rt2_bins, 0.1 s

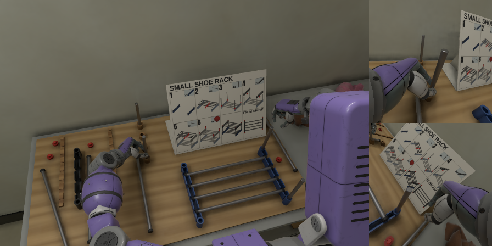R 574 -217 157, 0 0 -100, 91 42 0, 11, tips 15 29 124, 15 65 126, 7 43 74, -10 40 66. L 616 322 79, 0 -68 -73, -100 1 0, 2, tips 15 -34 124, 16 -58 125, 7 -44 69, -10 -40 61. Base. Camera 18 352 982, 60 -19 -77, -26 -96 3

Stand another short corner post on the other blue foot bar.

0 128 128 128 128 128 128 227 128 128 128 128 128 128 128 128 128 128 128 128 122 126 136 129 129 123 255 128 128 128 128 128 128 128 128 128 128 128 128 128 128 128
